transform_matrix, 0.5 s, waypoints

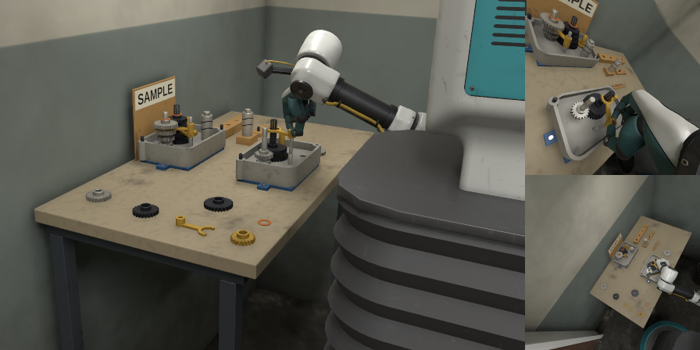R 397 -425 900, -1 -6 -100, 60 -80 4, 4, tips 18 33 106, 18 59 108, 7 45 63, -11 43 56, -22 42 51. Base. Camera 3 692 1261, 36 -86 -36, -92 -40 4
matrix: 0.799 0.601 -0.013 0.397 0.599 -0.799 -0.055 -0.425 -0.044 0.036 -0.998 0.900; gripper: 0.004; thumb: 0.018 0.033 0.106; index: 0.018 0.059 0.108; middle: 0.007 0.045 0.063; ring: -0.011 0.043 0.056; little: -0.022 0.042 0.051
base: 0.000 0.000 0.000

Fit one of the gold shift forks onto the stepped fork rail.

matrix: 0.800 0.601 -0.011 0.397 0.600 -0.799 -0.046 -0.424 -0.036 0.031 -0.999 0.873; gripper: 0.000; thumb: 0.018 0.050 0.097; index: 0.023 0.039 0.093; little: -0.021 0.041 0.051
